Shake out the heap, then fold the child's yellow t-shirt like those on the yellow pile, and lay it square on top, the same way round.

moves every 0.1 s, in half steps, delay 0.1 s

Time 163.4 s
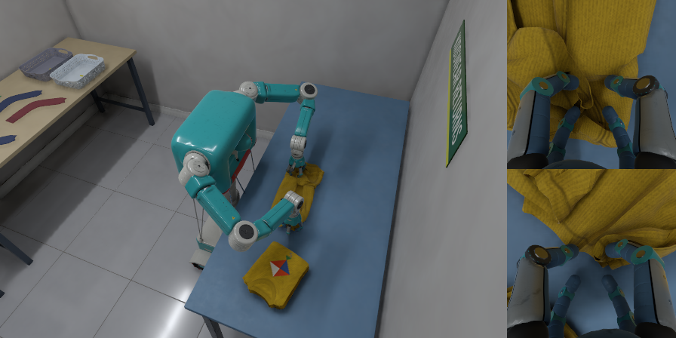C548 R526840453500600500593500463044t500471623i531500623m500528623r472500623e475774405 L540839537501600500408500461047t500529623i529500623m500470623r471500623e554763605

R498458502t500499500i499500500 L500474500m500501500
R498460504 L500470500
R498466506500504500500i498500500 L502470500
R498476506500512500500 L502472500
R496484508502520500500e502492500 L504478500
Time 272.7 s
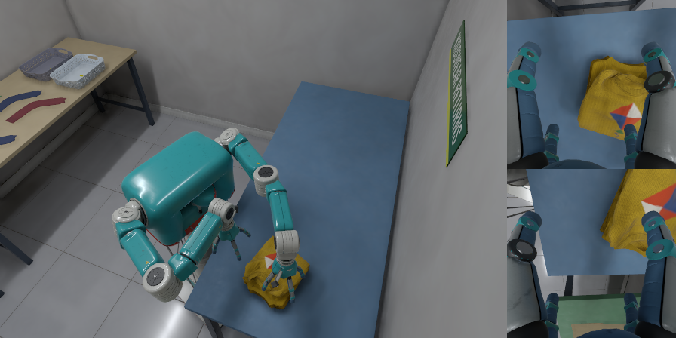C548 R463787405508600496544493410126t500427623i573500623m500573623r427500623e417745350 L512785365497598482406491466126t500573623i573500623m500427623r427500623e499743445

R492498494498488500500
R492498492498486500500
R492498492498484502500
R492500492498484502500
R492500490498482500500
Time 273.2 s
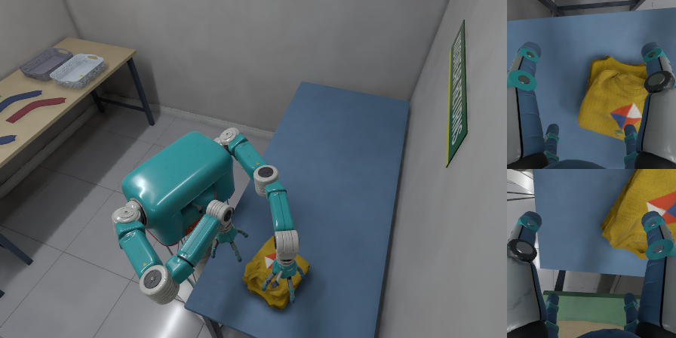C548 R461787402507600495555492417126t500427623i573500623m500573623r427500623e415745348 L512785365497598482406491466126t500573623i573500623m500427623r427500623e499743445

R492500490498480500500
R490500488498480502500
R490502488496478502500
R490502488496476500500
R490502486498474500500
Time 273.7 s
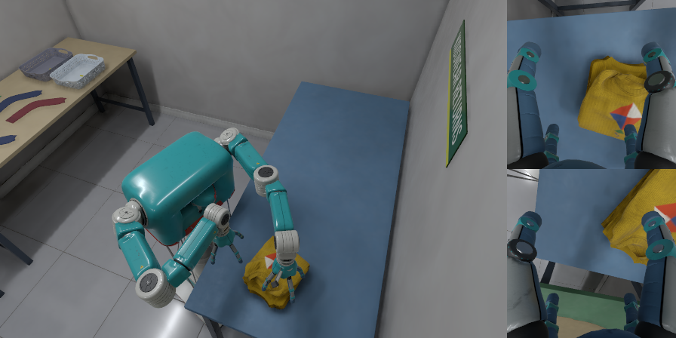C548 R459789398508599494572490432126t500427623i573500623m500573623r427500623e411746346 L512785365497598482406491466126t500573623i573500623m500427623r427500623e499743445

R490504484498474502500
R490504484496474502500
R490504482496472502500
R490506482496470502500
R488506482496468500500
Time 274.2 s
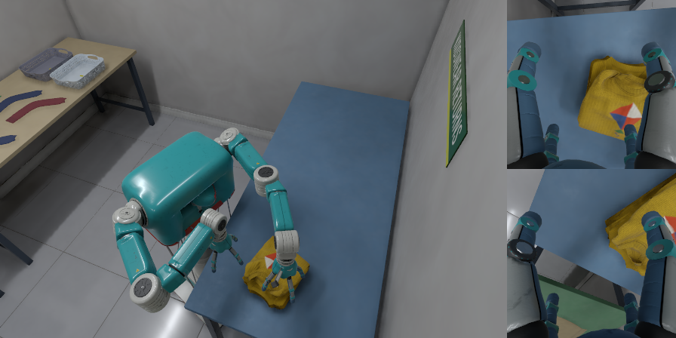C548 R456790393508599493588490453126t500427623i573500623m500573623r427500623e407749343 L512785365497598482406491466126t500573623i573500623m500427623r427500623e499743445

R490506480496466500500
R490508480494466502500
R490508480494466502500
R490508480496466502500
R490508480496466502500
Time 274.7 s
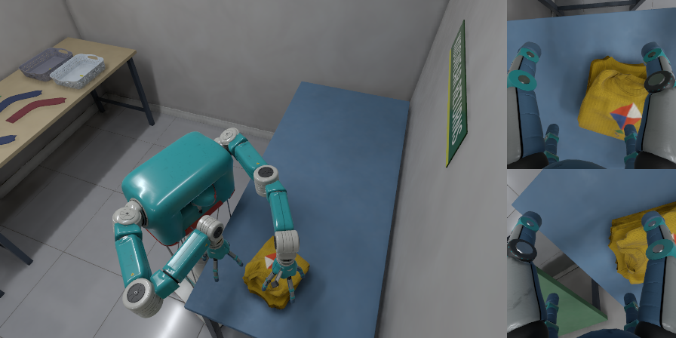C548 R454793388509599491598490481126t500427623i573500623m500573623r427500623e403750340 L512785365497598482406491466126t500573623i573500623m500427623r427500623e499743445

R490510480496464500500
R492510480496464500500
R492512478496464498500
R492512478498464496500
R492514478500466494500
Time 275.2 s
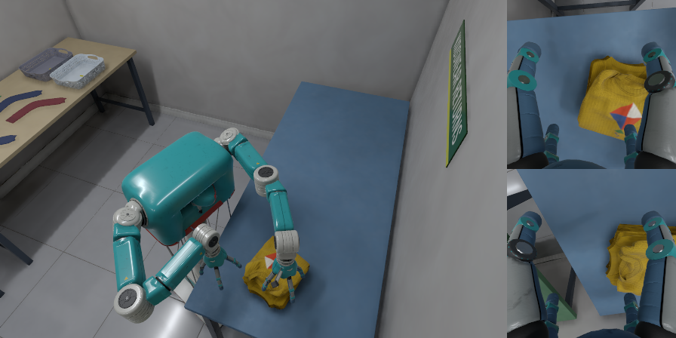C548 R452797382512599491598489515126t500427623i573500623m500573623r427500623e396753337 L512785365497598482406491466126t500573623i573500623m500427623r427500623e499743445

R494516478500466494500
R494518478498466494500
R496518478498466494500
R496520478500466494500
R498520480500468494500
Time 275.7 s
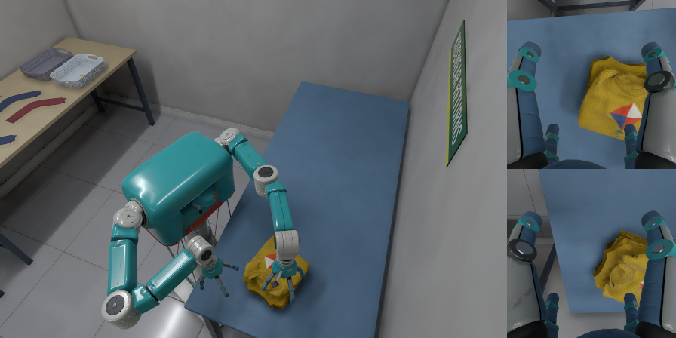C548 R451802376519598496588485545126t500427623i573500623m500573623r427500623e386757334 L512785365497598482406491466126t500573623i573500623m500427623r427500623e499743445

R498520480498470496500
R498520480498470496500
R498522480500472496500
R498522482500474494500
R498520484498474494500
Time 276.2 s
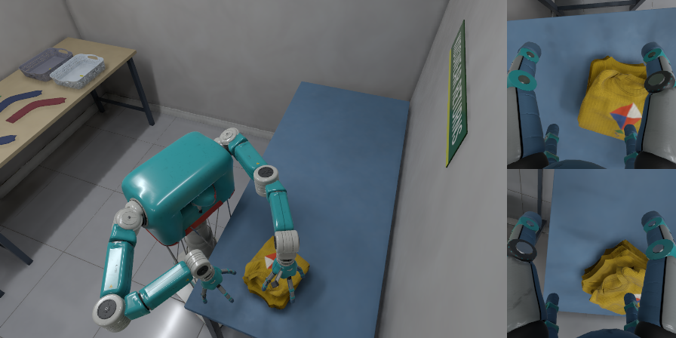C548 R451808370523597502571482568126t500427623i573500623m500573623r427500623e377761333 L512785365497598482406491466126t500573623i573500623m500427623r427500623e499743445

R500518484498476496500
R500518484500478498500
R500518484500478496500
R498518486498480496500
R500516488498482496500
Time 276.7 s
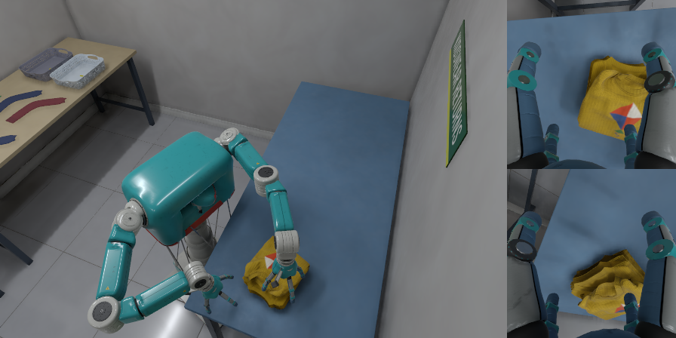C548 R451814366526596507554480582126t500427623i573500623m500573623r427500623e372765333 L512785365497598482406491466126t500573623i573500623m500427623r427500623e499743445

R500510492500486498500
hold
R498498500
hold
hold
R500504496500494498500
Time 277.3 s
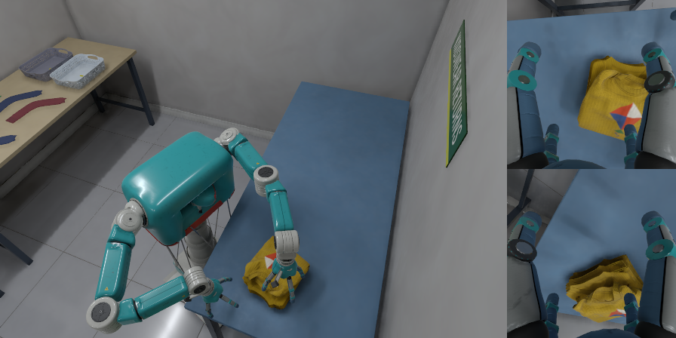C548 R451816364526596509547479586126t500427623i573500623m500573623r427500623e370766333 L512785365497598482406491466126t500573623i573500623m500427623r427500623e499743445

R500510492500488498500
R500512490498486498500
R500510492498488498500
R500510492500488498500
R500508494500488498500
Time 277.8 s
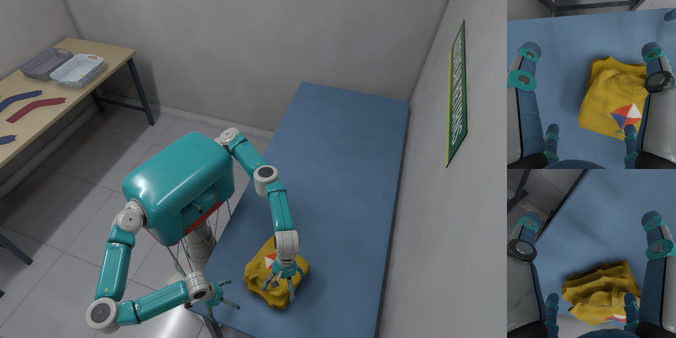C548 R452820362527596511537479590126t500427623i573500623m500573623r427500623e369767333 L512785365497598482406491466126t500573623i573500623m500427623r427500623e499743445

R500508494500490498500
R500508494500490498500
R500508494500490498500
R500506496500492498500
R500502498
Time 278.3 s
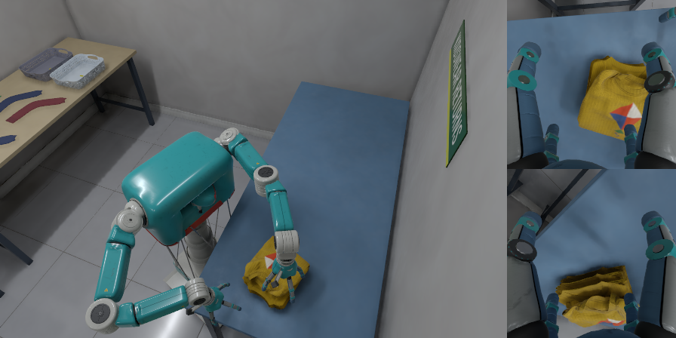C548 R452823360527595514527478594126t500427623i573500623m500573623r427500623e368769333 L512785365497598482406491466126t500573623i573500623m500427623r427500623e499743445

R500498500498498500500
hold
R498496502500500500500
hold
Lt500495500i495500500m500504500r505500500
L498498510502502500500t500488500i487500500m500512500r512500500
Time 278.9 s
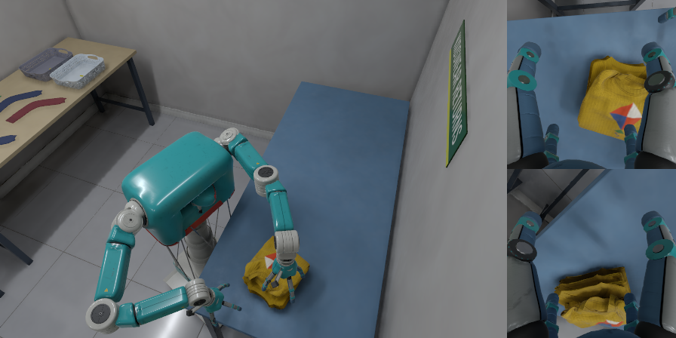C548 R452823360527595514527479594126t500427623i573500623m500573623r427500623e368769333 L512785365497598482406491466126t500573623i573500623m500428623r427500623e499743445

L496502520504504498500t500488500i487500500m500512500r512500500
L496504526504504498500t500490500i489500500m500511500r511500500
L494506532504506498500t500494500i495500500m500504500r504500500
L494510536506508498500t500498500i499500500m500500499r501500500
L494514542506510498500t500498502i486500501m500513501r513500501
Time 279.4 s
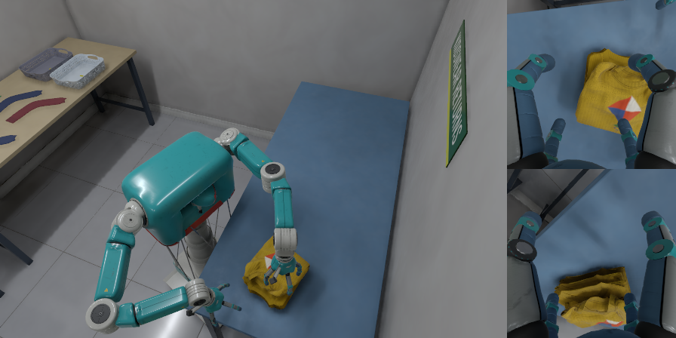C548 R452823360527595514527478594126t500427623i573500623m500573623r427500623e368769333 L511786370498599485405493469102t500558624i558500623m500442624r442500623e507743450

L492518548508510498500t500503500i499500500m500502500r502500500
L494524550510512498500t500497500i493500500m500507500r506500500
L494528550510514498500t500499498i505500499m500496499r496500499
L496534548512516498500t500499499
L500536544512516498500
